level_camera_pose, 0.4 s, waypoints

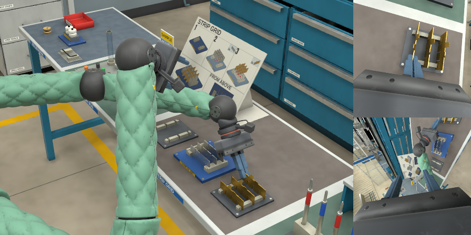R 2 596 1162, 44 55 71, -41 82 -39, 56. L 202 984 1249, 32 80 -51, -85 0 -53, 1. Camera 1026, 0 53 85, 100 0 0
R501649540544555571459582461056 L550746562532580449415500447001

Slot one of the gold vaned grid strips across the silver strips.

R500649540544556571458582461056 L548733564538580453422500438000
